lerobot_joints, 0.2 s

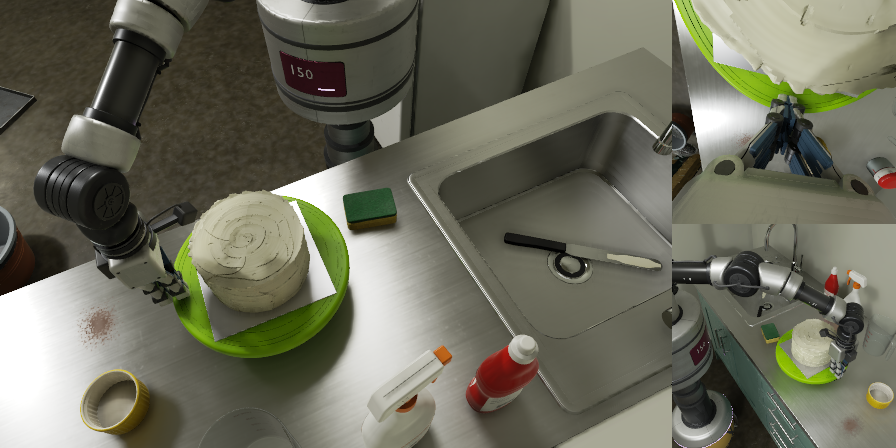R joints 2 74 41 0 65 -136, 692 -17 1011, 0 0 -100, 72 69 0, 0. Torso joints 227. Camera 872 396 1662, -49 -27 -83, -37 93 -9
{"j1.pos": 1.5, "j2.pos": 74.0, "j3.pos": 41.0, "j4.pos": 0.1, "j5.pos": 65.2, "j6.pos": -135.5, "grip.pos": 0, "t1.pos": 226.6}

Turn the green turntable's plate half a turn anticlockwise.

{"j1.pos": 1.6, "j2.pos": 69.4, "j3.pos": 43.1, "j4.pos": 0.1, "j5.pos": 67.6, "j6.pos": -135.6, "grip.pos": 33, "t1.pos": 226.7}
